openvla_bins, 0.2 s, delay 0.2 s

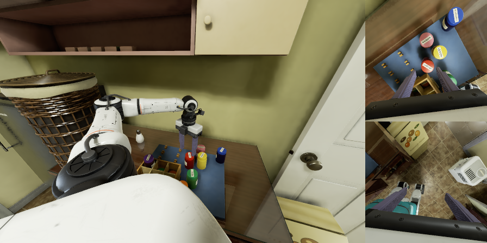R 303 258 -76, 0 88 48, 42 44 -80, 128. L 27 151 646, 0 88 48, 75 32 -58, 67. Base. Head 65 29. Camera 581, 0 -88 -48

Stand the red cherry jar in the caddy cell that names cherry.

128 128 128 128 128 128 255 128 128 128 129 129 127 134 128 128 128 128 128
